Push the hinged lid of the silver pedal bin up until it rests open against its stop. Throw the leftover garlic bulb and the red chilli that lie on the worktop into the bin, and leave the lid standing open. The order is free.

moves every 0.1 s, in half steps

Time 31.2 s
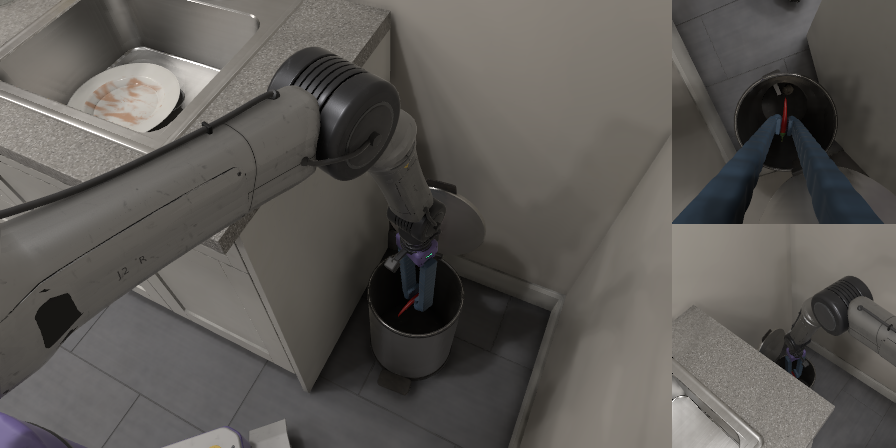C555 R527805399506600507440498580014e489600356

R503538503503500497531
R501514502
R501500502
hold
hold
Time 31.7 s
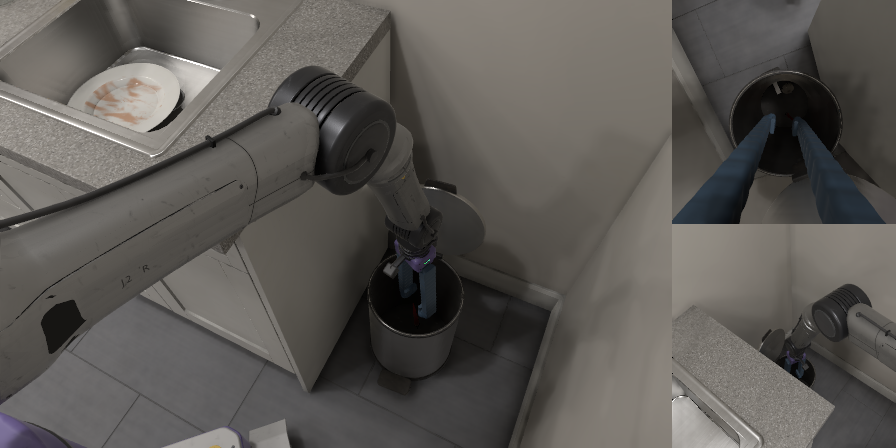C555 R528808399508599508440498580045e488606356

hold
hold
hold
hold
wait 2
R494472496
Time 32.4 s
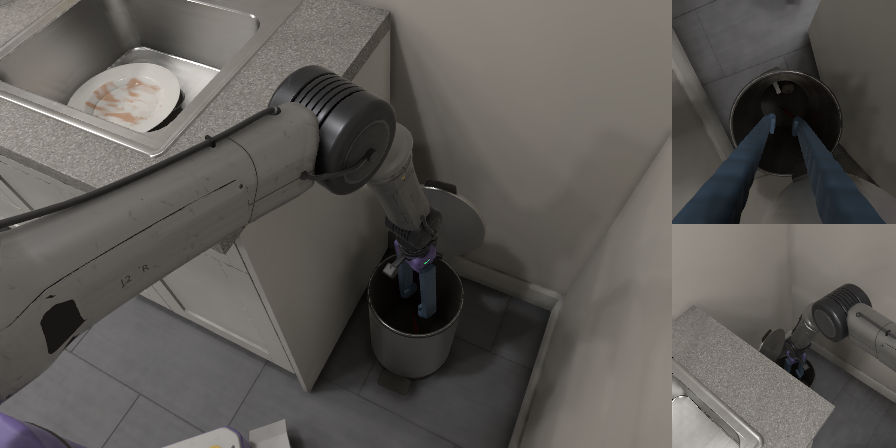C555 R528808399508599508440498580045e488606356

R490442491499502503510
R488416488
R489404485499500503522
R488394483
R489394481496500502533
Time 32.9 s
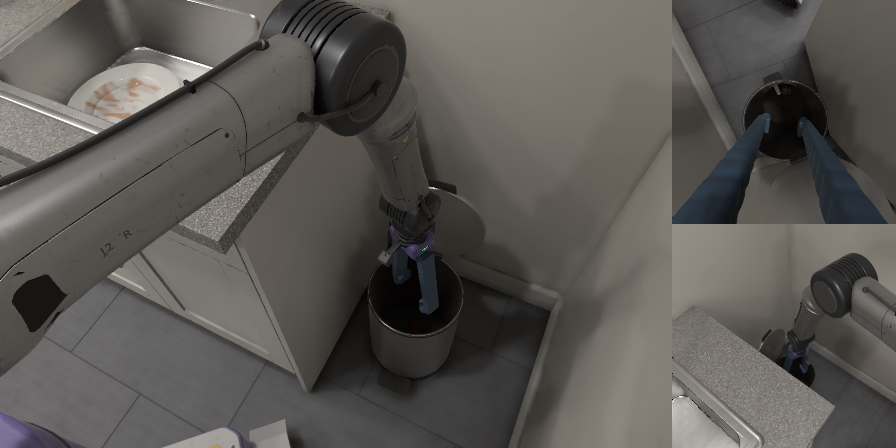C555 R525787396508599509440497580074e491581358

R488396477497502503500
R485396476497502503540
R486396473497502503536
R485398471497502503540
R485400471497500503533
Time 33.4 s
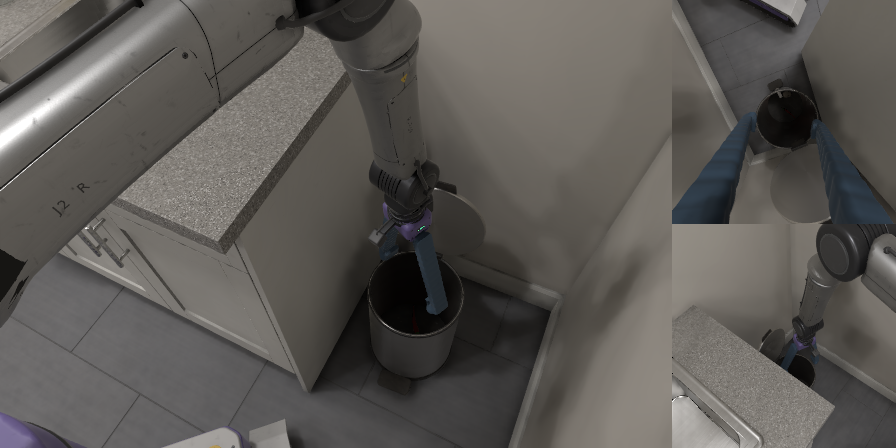C555 R521759389508599509441497581156e491551356

R486406473496500502534
R489424479
R491446484
R496472491
R499490498
